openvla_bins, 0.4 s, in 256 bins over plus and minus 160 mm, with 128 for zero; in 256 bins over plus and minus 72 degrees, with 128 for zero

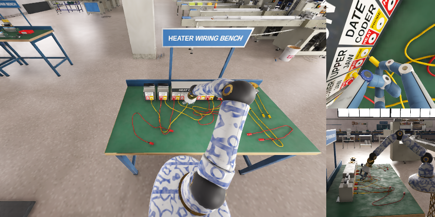R 208 -58 935, 2 22 97, 2 97 -22, 13, tips 0 27 100, 6 0 142, -10 2 145. Base. Head 0 49. Camera 711, 0 -66 -75

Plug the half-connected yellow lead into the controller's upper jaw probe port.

128 127 130 128 128 128 0 128 128 128 128 128 128 128 128 128 128 128 128 128 128
